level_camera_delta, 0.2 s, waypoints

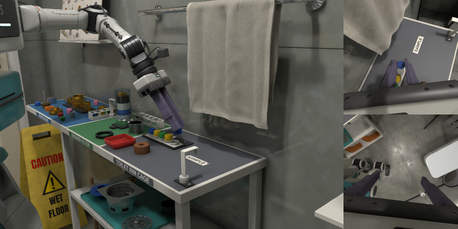R -257 40 372, 0 100 0, 1 0 -100, 128. L 7 282 938, 48 85 -20, -39 0 -92, 22. Base. Camera 352, -1 26 97, 100 4 0

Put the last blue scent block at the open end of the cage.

R500500500 L492503510500513500496 B500500500
